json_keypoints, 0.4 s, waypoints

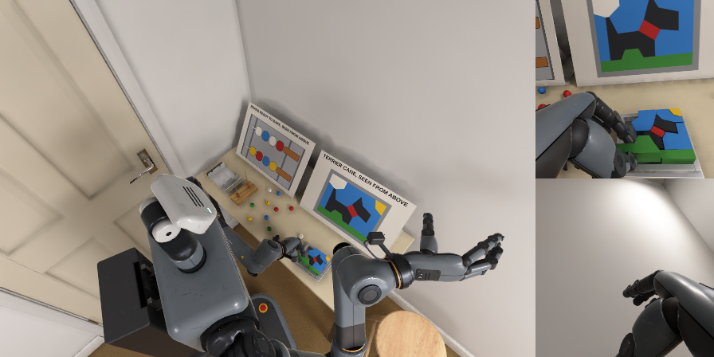R 559 -206 674, 89 44 -13, 46 -86 23, 96, tips 17 -13 122, 29 106 123, 6 107 125, -18 107 121. L 359 87 72, 21 -36 -91, -68 -72 13, 0, tips 17 -34 123, 24 -57 125, 6 -45 63, -14 -43 57. Base. Camera 157 -317 1249, 17 56 -81, 91 -40 -9
{"right": {"points": [452.5, -258.9, 689.0, 532.7, -156.4, 660.2, 585.7, -256.0, 687.2], "thumb": [16.8, -12.7, 121.9], "index": [29.1, 106.0, 123.5], "middle": [5.6, 107.0, 124.6], "ring": [-18.0, 106.8, 121.1]}, "left": {"points": [333.9, 130.4, 181.1, 352.6, 79.8, 73.5, 366.3, 94.5, 70.9], "thumb": [17.1, -34.2, 122.9], "index": [24.4, -56.9, 124.5], "middle": [5.6, -45.0, 63.1], "ring": [-13.5, -42.6, 56.6]}, "base": [0.0, 0.0, 0.000]}

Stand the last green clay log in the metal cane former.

{"right": {"points": [452.8, -258.8, 688.9, 533.0, -156.4, 660.1, 586.0, -255.9, 687.1]}, "left": {"points": [335.6, 129.8, 171.3, 354.3, 79.2, 63.6, 368.0, 93.8, 61.0], "thumb": [20.0, -44.4, 119.8], "index": [23.4, -45.9, 120.4], "middle": [5.6, -44.5, 63.7], "ring": [-13.4, -42.6, 56.5]}}
